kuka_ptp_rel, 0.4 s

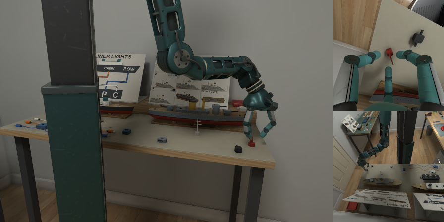R joints -9 7 85 -31 -66 -125, 469 10 53, 0 0 -100, -78 63 0, 42, tips 0 -29 153, 25 15 152, -25 15 152. Torso joints 813. Base. Camera -54 -598 322, 28 92 -26, 96 -29 2

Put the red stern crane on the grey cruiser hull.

PTP_REL {A1 0.05, A2 0.74, A3 -7.02, A4 -1.70, A5 5.32, A6 3.74}
GRIP(41.4)
